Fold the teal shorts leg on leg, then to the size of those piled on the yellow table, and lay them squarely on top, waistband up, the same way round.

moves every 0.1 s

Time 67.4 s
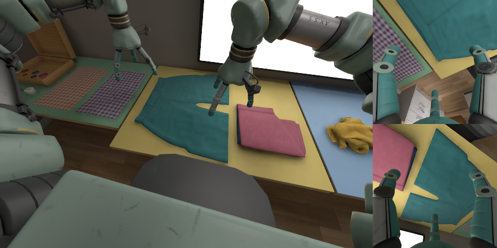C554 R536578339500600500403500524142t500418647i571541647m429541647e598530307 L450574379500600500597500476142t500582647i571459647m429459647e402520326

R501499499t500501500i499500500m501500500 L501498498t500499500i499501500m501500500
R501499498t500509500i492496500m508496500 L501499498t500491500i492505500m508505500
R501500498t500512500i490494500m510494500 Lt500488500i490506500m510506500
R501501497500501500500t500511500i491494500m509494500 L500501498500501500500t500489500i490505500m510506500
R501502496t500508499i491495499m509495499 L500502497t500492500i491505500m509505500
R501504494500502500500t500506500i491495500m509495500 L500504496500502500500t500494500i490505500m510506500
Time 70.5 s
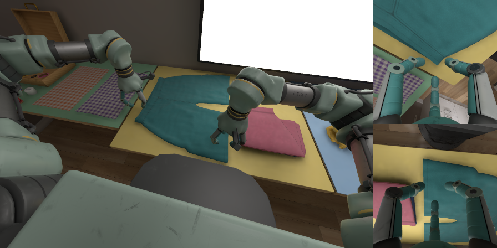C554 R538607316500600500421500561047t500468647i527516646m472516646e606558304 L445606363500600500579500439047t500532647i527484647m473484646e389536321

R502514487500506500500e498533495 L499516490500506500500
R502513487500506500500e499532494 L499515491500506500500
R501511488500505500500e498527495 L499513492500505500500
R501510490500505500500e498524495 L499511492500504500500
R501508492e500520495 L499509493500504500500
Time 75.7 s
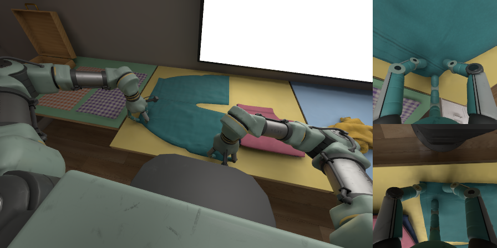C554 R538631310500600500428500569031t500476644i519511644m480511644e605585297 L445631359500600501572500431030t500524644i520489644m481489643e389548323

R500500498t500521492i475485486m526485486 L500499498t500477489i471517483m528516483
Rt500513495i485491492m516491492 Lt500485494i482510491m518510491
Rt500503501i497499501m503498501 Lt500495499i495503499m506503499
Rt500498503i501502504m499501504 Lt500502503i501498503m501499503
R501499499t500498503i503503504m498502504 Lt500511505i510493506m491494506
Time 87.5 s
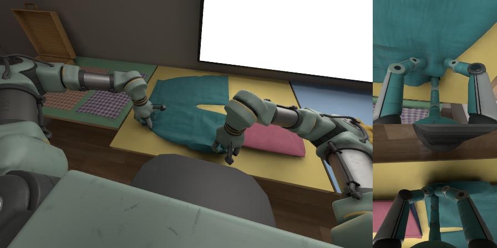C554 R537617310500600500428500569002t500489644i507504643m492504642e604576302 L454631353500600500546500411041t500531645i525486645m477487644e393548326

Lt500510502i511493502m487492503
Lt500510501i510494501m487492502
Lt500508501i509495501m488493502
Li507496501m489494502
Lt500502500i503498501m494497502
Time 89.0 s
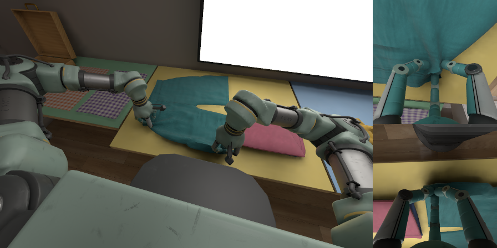C554 R537617310500600500428500569002t500490644i507504643m492504642e604576302 L454632353500600500546500411024t500523644i517490644m485491643e393548326

Lt500512503i514492503m485491504
Lt500512502i513492502m485491503
Lt500510502i511494502m487492503
Lt500508501i509495501m488493502
Lt500506501i507496501m489494502
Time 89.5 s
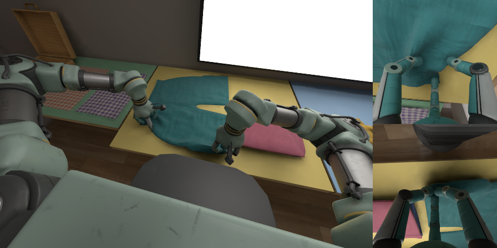C554 R537617310500600500428500569002t500489644i507504643m492504642e604576302 L454631353500600501546500411055t500537646i531482646m470482645e393548326

Lt500501500i501499500m497499501
Lt500491499i490506498m509506499
Lt500482495i478513492m521512493
Lt500474490i469518485m531518485
Lt500479492i476514488m525514488
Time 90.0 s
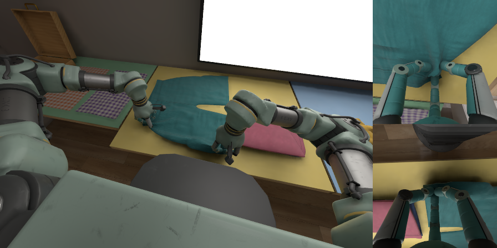C554 R537617310500600500428500569002t500490644i507504643m492504642e605576301 L453632353500600500546500411010t500517640i510495638m491495637e393548326

Lt500491498i491505497m509505497
Lt500499502i499499503m501500503
Lt500501502i501498503m498498503
Lt500507503i507495505m492495505
Lt500511503i513492505m486492506
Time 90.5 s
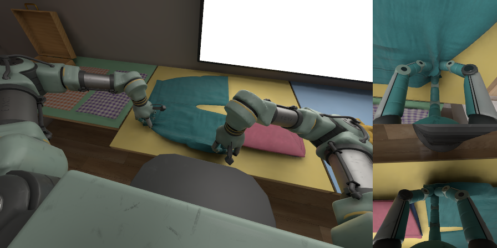C554 R537617310500600500428500569002t500489644i507504643m492504642e604576301 L453632353500600500546500411016t500518643i514493643m487493642e393548326

Lt500512504i513492505m486492506
Lt500511503i512492504m486492505
Lt500509502i510493503m488493504
Lt500508502i508494502m489493503
Lt500503502i504497502m493496503
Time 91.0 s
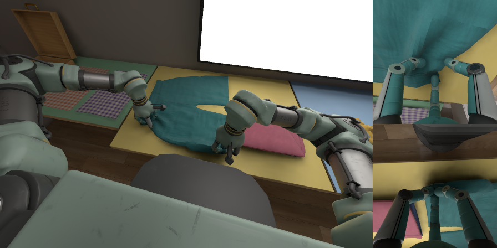C554 R537617310500600500428500569002t500489644i507504643m492504642e604576302 L454631353500600501546500411041t500531646i525485646m477487645e393548326

Lt500496499i496502499m503501500
Lt500488496i485509494m513508495
Lt500481492i477514488m522513489
Lt500485494i482511491m518511491
Lt500493499i493504498m508504498
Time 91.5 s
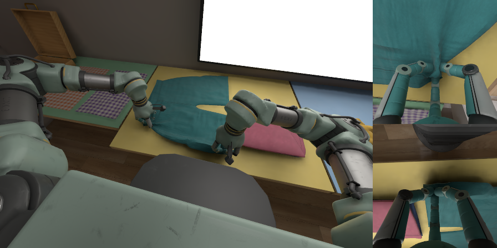C554 R537617310500600500428500569002t500489644i507504643m492504642e605576301 L453632353500600500546500411008t500515641i510496639m490496639e393548326

Lt500500502i499499502m501500502
Lt500502502i501498502m500498502
Lt500505503i505495504m494496504
Lt500508503i510493505m490493505
Lt500508503i510493504m489493505
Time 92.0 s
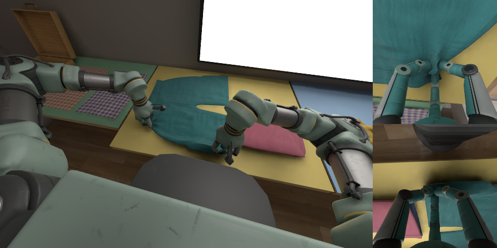C554 R537617310500600500428500569002t500489644i507504643m492504642e604576301 L454631353500600500546500411020t500520645i516491644m486492644e393548326

Lt500508503i509494503m489493504
Lt500504502i505497503m492495504
Lt500499500i499501500m500500501
Lt500494498i493504497m506504498
Lt500491497i488507495m511506496
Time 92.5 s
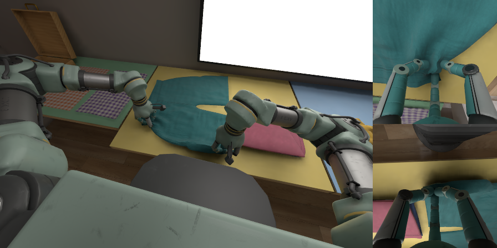C554 R537617310500600500428500569002t500489644i507504643m492504642e604576302 L453631353500600500546500411021t500520645i516491644m485492644e393548326

Lt500493498i492505497m508504497
Lt500498499i496502499m503502499
Lt500499500
Li499500501m500500501
Lt500497499i496502499m504502499
Lt500491497i489506495m511506495
Lt500485492i481510487m518510488
Lt500483491i478512485m521512485
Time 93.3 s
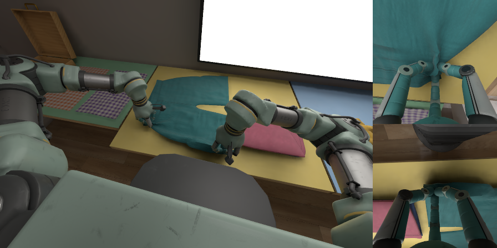C554 R537617310500600500428500569002t500490644i507504643m492504642e605576301 L453632353500600500546500411006t500513643i510496643m491496642e393548326

Lt500481489i476513482m524512482
Li476513482m525512482
hold
Li475513481m525513481
Lt500481488
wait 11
L500499498
R500498499 L500498498
R500497499 L500495498
R500495499 L500492498
R500494499 L500488498
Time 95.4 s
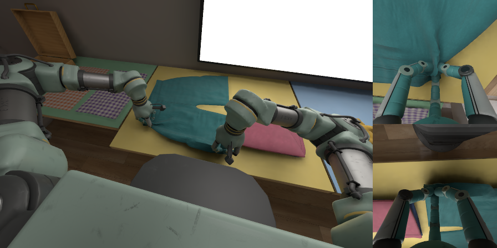C554 R537617310500600500428500569002t500490644i507504643m492504642e604575301 L453631352500600500546500411005t500512643i510496643m491497642e393548325

R499493499 L501484498
R499492499 L501480498
R499490499 L501476497
R499489500 L501475497
R498489500 L501473497
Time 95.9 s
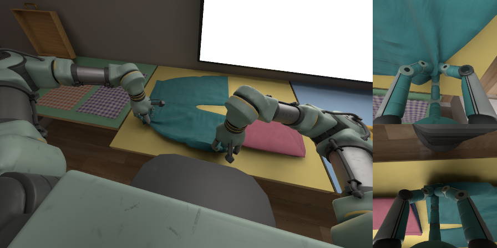C554 R537614310500600500428500569002t500489644i507504643m492504642e604573302 L454623352500600500546500411005t500512643i510496643m491497642e392544324

R498489500 L501474497
R498489499 L501473497
R498489499 L502474497
R499490499 L502474497
R499490499 L501476497
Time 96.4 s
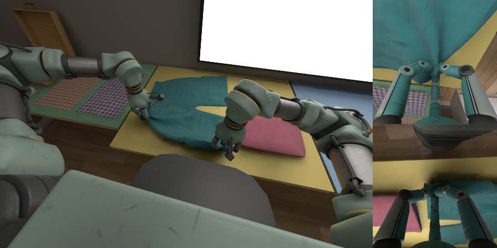C554 R536610310500600500428500569002t500489644i507504643m492504642e603571304 L454614351500600500546500411005t500512643i510496643m491497642e391540323

R499491500 L501478497
R499492500 L501482497
R499494500 L501485498
R500495499 L501489498
L501491499
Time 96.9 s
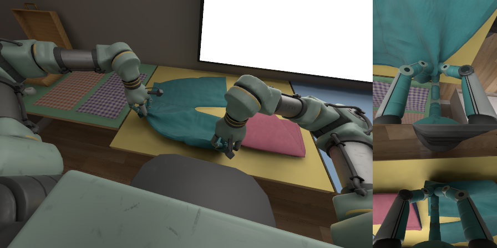C554 R535608311500600500428500569002t500489644i507504643m492504642e602569305 L454608351500600500546500411005t500512643i510496643m491497642e391537322

hold
hold
hold
hold
B496500500
B486500500
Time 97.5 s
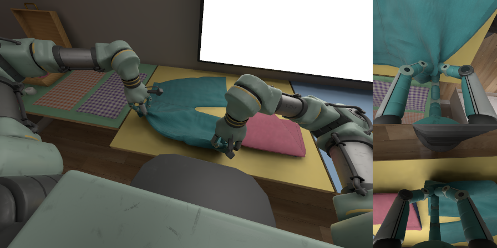C554 R535608310500600500428500569002t500489644i507504643m492504642e602569305 L454608351500600500546500411005t500512643i510496643m491497642e391536322

L500498497 B471500500
B457500500
B445500500
R499497495 B438500500
B436500500
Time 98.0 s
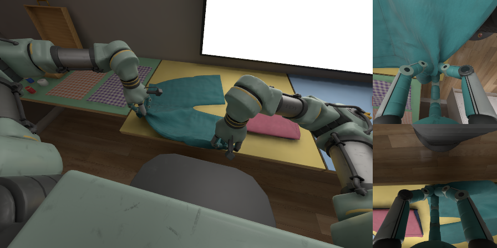C555 R530610301500600500428500569002t500489644i507504643m492504642e597572299 L448610341500600501546500411005t500512643i510496643m491497642e385539316

B439500500
B447500500
B458500500
B472500500
hold
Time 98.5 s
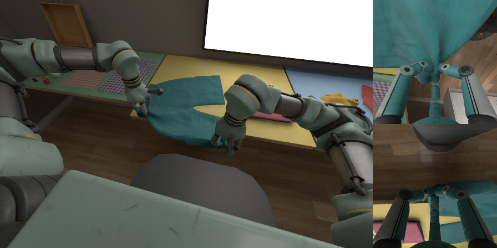C555 R532610301500600500427500569002t500489644i507504643m492504642e599572297 L451610341500600501546500411005t500512643i510496643m491497642e388540314

hold
hold
hold
hold
hold
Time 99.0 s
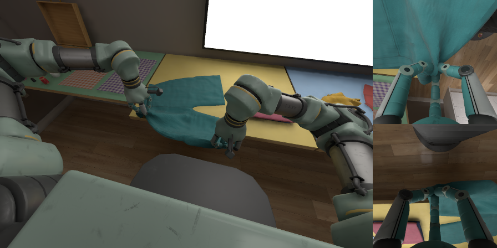C554 R533606307500600500427500569002t500489644i507504643m492504642e600567301 L452606346500600500547500411005t500512643i510496643m491497642e389535317

hold
hold
hold
hold
hold
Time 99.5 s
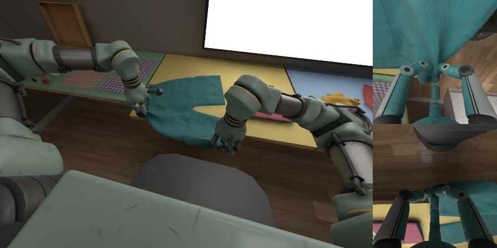C554 R534609303500600500428500570002t500489644i507504643m492504642e600570296 L453609344500600500545500411005t500512643i510496643m491497642e389538315

hold
R501497499
R501496501 L501498500
R501494503 L501497501
R502491506500499500500 L501497502
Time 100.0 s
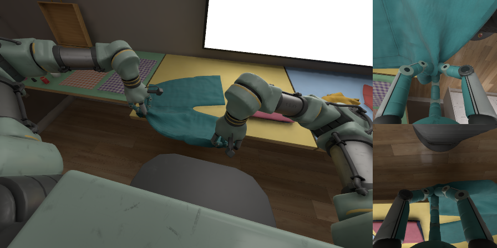C554 R534608303500600500428500570002t500489644i507504643m492504642e600570296 L453609344500600500545500411005t500512643i510496643m491497642e389538316

R502488508 L501496503500499500500
R503484511500498500500 L501495504
R503481515500498500500 L501494506
R504478518500497500500 L501493508500499500500
R504475522500497500500 L502493510
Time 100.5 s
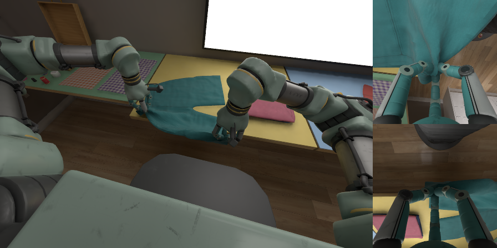C554 R535603308500600500427500568002t500489644i507504643m492504642e600564297 L453608346500600500546500411005t500512643i510496643m491497642e390537316

R505473525501497500500 L502492511500498500500
R505472528501497500500 L502492512
R506472530501496501500 L501492513500498501500
R506473532500496501500 L501492514501498501500
R506474533500496500500 L501492515
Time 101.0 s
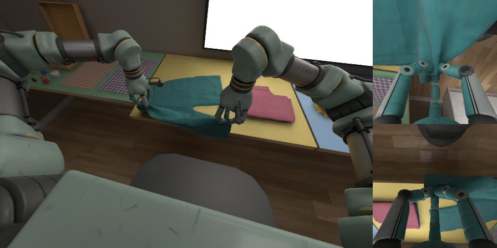C554 R537592320500600500423500564002t500490644i507504643m492504642e600555298 L453605351500600500548500412005t500512643i510496643m491497642e392536318

R506476534500496500500 L502492516501498500500
R505478534501496500500 L502492516500498500500
R506480535501496500500 L502492516500497500500
R506481536501496500500 L502492517
R506482537 L502493517500498500500
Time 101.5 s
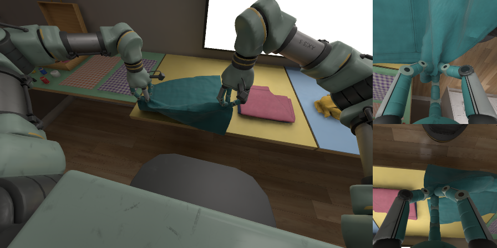C554 R538584334500600500420500560002t500490644i507503643m492504642e598545300 L454603358500600500551500414005t500512643i510496643m491497642e395534319

R506482538500497500500 L502493517500498500500
R506483539501497500500 L502493518500498500500
R505484540501496500500 L502493519501498500500
R505485540501496500500 L502493519501498500500
R505486540501496500500 L502493519501498500500
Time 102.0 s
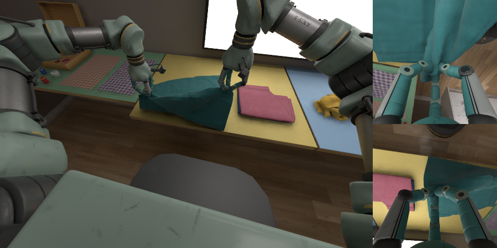C554 R540579349500600500417500556002t500490644i507503643m492504642e591538302 L455601366500600500553500415005t500512643i510496643m491497642e399533322

R505488537501497500500 L502494518500498500500
R505490534501497500500 L502494516500498500500
R505492530 L501495514
R504493526501498500500 L501495512
R503494521500498500500 L501496510501499501500
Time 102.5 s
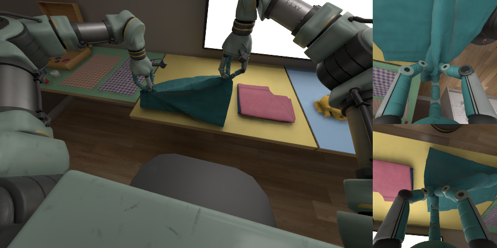C554 R542576362500600500415500553002t500490644i507503643m492504642e582533305 L455599372500600500555500416005t500512643i510496643m491497642e403533324

R503495517 L501496508
R502497512 L501497505
R502498507501499500500 L501497503500499500500
R501498503
L501498500
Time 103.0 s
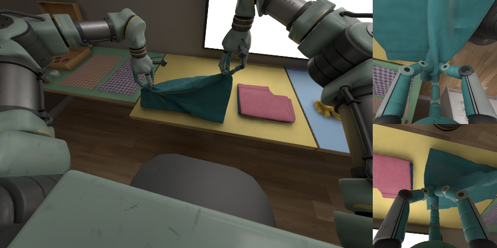C554 R542575367500600500415500552002t500490644i507503643m492504642e577531306 L455599374500600500556500417005t500512643i510496643m491497642e405532325

hold
hold
hold
hold
hold
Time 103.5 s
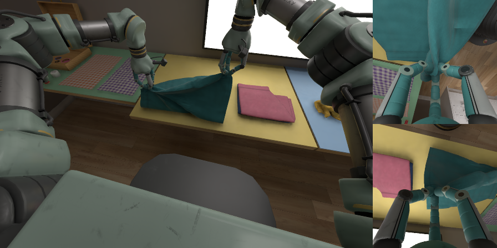C554 R542575367500600500414500552002t500490644i507503643m492504642e577531306 L455599374500600500556500417005t500512643i510496643m491497642e405532325

hold
R501499497
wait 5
L501498498
R502498496 L502498498 B501500501
R503498495500501500500 L503498497500501500500 B502500502
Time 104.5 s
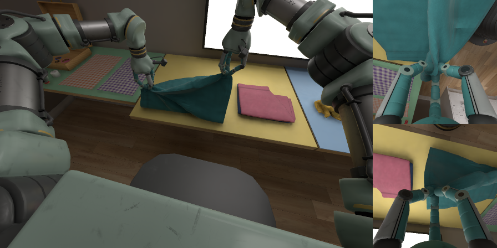C554 R542575367500600500414500552002t500490644i507503643m492504642e577531306 L455599374500600500556500417005t500512643i510496643m491497642e405532325

R505499493 L505498496 B503500504
R506499491 L506498495 B504500505
R507499489500501500500 L508498494500501500500 B506501507
R509499487500502500500 L509498493500502500500 B508501508
R510499485 L510499492500503500500 B509501509
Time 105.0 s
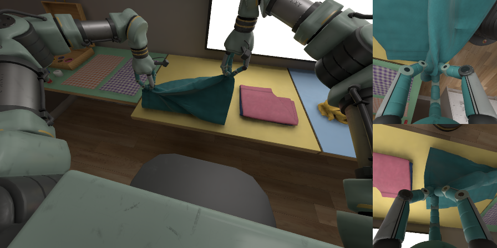C554 R543572369500600500414500551002t500490644i507503643m492504642e580529311 L456596376500600500556500417005t500512643i510496643m491497642e404529328

R511499483499503500500 L511499491500503500500 B509500510
R513499480500503500500 L514498489500503500500 B510501512
R514498477500504500500 L515498488501503500500 B511501513
R514499476500504500500e524508491 L516498487501503500500 B512501514
R515499475499504500500e524510491 L516499487500504500500 B513501515
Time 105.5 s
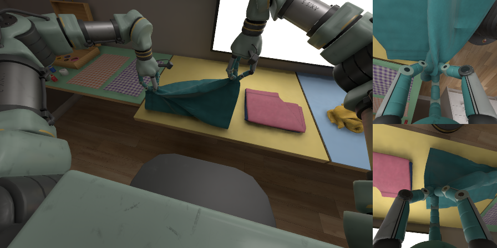C555 R545572361500600500418500557002t500490644i507503643m492504642e587530306 L458596373500600500551500414005t500512643i510496643m491497642e403529330

R516499473499504500500e525508489 L518498486500504500500 B514501516
R517499471500504500500 L519498485500504500500 B515501516
R517499470500504500500 L520498484500504500500 B516501517
R517499468500505500500 L520498482500505500500 B517502518
R517498467500505500500 L520498482500505500500 B517502519
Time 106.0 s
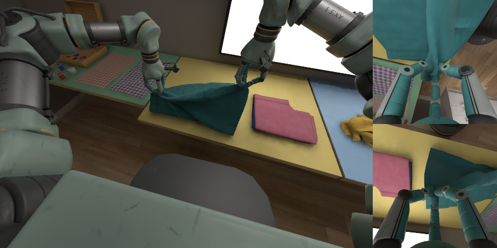C555 R551575351500600500420500560002t500490644i507503643m492504642e598535301 L465599367500600500547500412005t500512643i510496643m491497642e406532329

R517499466500505500500 L520499481500505500500 B517502519
R517499465499505500500 L521499480500505500500 B517501520
R518498463499505500500 L521498479500505500500 B518501520
R518498463499505501500 L522498479500505500500 B518501521
R517498463500506500500 L521498479500506500500 B519502520
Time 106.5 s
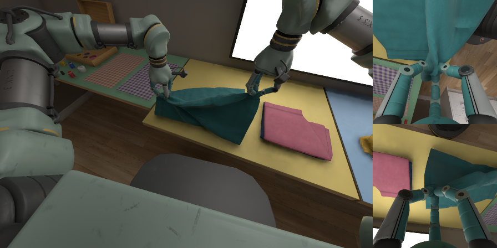C553 R561573338500600500424500565002t500490644i507503643m492504642e612536295 L476597361500600500541501409005t500512643i510496643m491497642e412529331

R516499463500506500500 L521499479500506500500 B518502521
R514499463500506500500 L519499479500506500500 B518502520
R514499462499505500500 L519499478500505500500 B518502521
R514498461499505500500 L519498477500505500500 B518502520
R513499463500505500500 L519499478499505500500 B518501520
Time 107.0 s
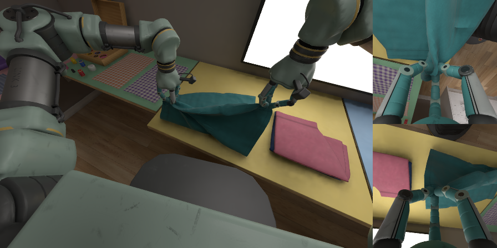C555 R568576326500600500429500571002t500490644i507503643m492504642e622540288 L485599354500600501534501406005t500512643i510496643m491497642e418531334

R512499464500505500500 L518499479499505500500 B517501519
R512499464500505500500 L517499479500505500500 B517501519
R511499465499505500500 L516499479500505500500 B516502518
R509498466500505500500 L515499479500505500500 B516501517
R508498468500505500500 L514499480500504500500 B515501516
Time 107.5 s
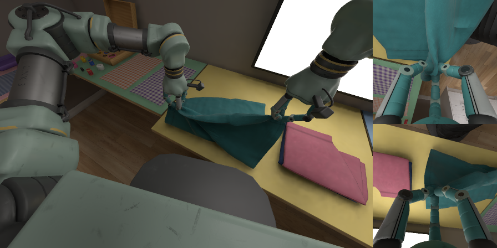C555 R570575310500600500434500576002t500490644i507503643m492504642e626541277 L490598344499600500528500404005t500512643i510496643m491497642e421529334

R508498469500504500500 L513498481500504500500 B514501516
R508499471499504500500 L513498482500504500500 B513502515
R506499472 L511498483500504499500 B512501514
R505499474499503500500 L509499484500503499500 B511501512
R504499476500503500500 L509499485500503500500 B510501511
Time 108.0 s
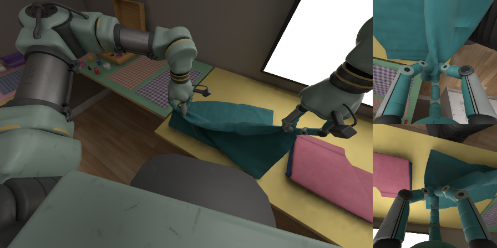C554 R575574299500600500438500579002t500490644i507503643m492504642e633542270 L496597337500600500523500403005t500512643i510496643m491497642e427529334

R504499478500503500500 L508499486500503500500 B509501510
R503498481500503500500 L507498488 B508500509
R503498484 L506498490500502500500 B507500508
R502498486500502500500 L505498491500502500500 B506500507
R501499489 L503499492 B505501505
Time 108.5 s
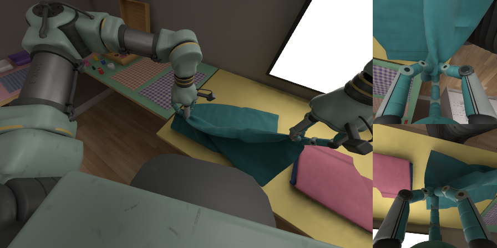C554 R575575294500600500441500581002t500490644i507503643m492504642e634544268 L498598334500600500520500402005t500512643i510496643m491497642e428529336

R500499491 L502499494 B503500503
B502500502
L500499497
R500498497
hold
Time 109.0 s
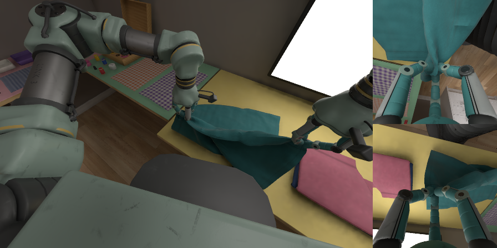C554 R576575292500600500442500581002t500490644i507503643m492504642e634544266 L499598333500600500519500402005t500512643i510496643m491497642e429529337

hold
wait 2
R499499500
R500499501 L500499500
R502499504 L500499502
R503499506 L501499503499500500500
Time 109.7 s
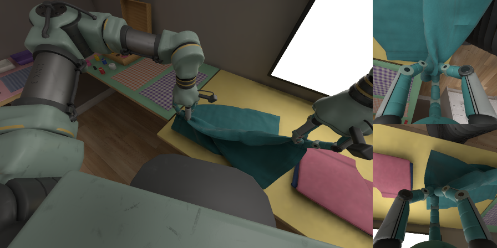C554 R576575292500600500441500581002t500490644i507503643m492504642e635544266 L499598333500600500519500402005t500512643i510496643m491497642e430529337

R505499510499500500500 L502499505498500501500
R506500512 L503499506
R508500516498500501500 L504499508498500501500
R510501519 L504500509497500501500
R512502522498500501500 L505500511497500501500
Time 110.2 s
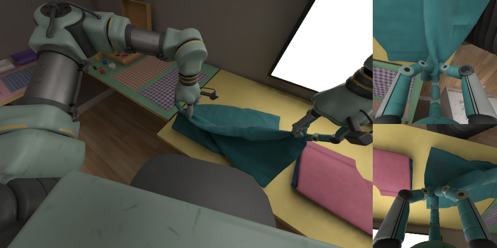C554 R579575298499600498442501581002t500490644i507503643m492504642e635543265 L500598336498600497519497402005t500512643i510496643m491497642e431529337

R514503524498500501500 L506501513496500502500
R515505527498500501500 L507502515496500502500
R516506529498500501500 L507503515496500502500
R517508531498500501500 L507504516495500502500
R517509532497500501500 L507504517495500502500
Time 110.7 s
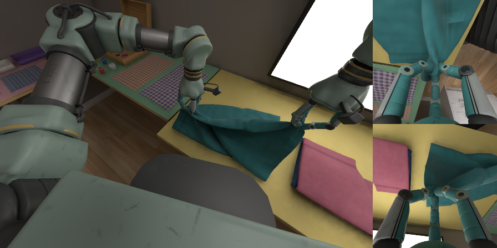C554 R585578309497600495441503581002t500490644i507503643m492504642e634543266 L503600342496599491519492402005t500512643i510496643m491497642e436530338

R517510531497500501500 L508505517495500502500
R517511531497500501500 L508505517495500502500
R517512530497500501500 L508505516495500503500
R516513530497500501500 L508506516495500503500
R515513528497500501500 L507506515495500503500
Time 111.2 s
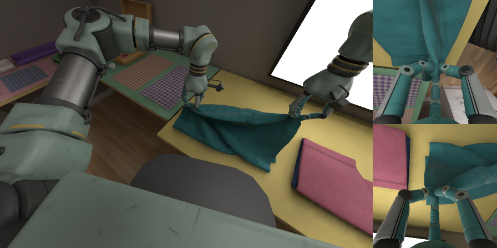C555 R590581320495599490441505581002t500490644i507503643m492504642e631543271 L504601348492598484519486403005t500512643i510496643m491497642e442531339

R515514527497500501500 L507507515495500502500
R514514526498500501500 L507507514495500502500
R514516525498500501500 L506508514495500502500
R513517525498500501500 L506509514496500503500
R513519524497500501500 L506510514496500503500
